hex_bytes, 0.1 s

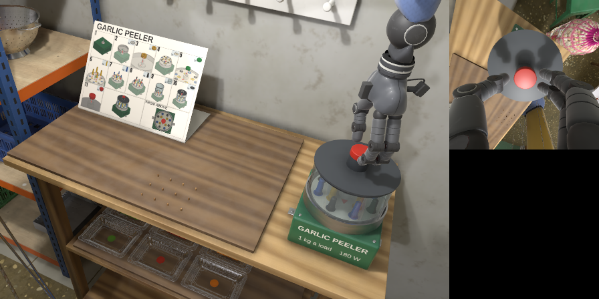R 338 481 637, 0 100 0, 6 0 -100, 57, tips 0 -41 177, 15 39 178, -15 39 178. Camera 752, 4 63 78, 100 -7 0

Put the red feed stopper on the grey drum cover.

8077FD7128008008009FE800800800800800800800800800
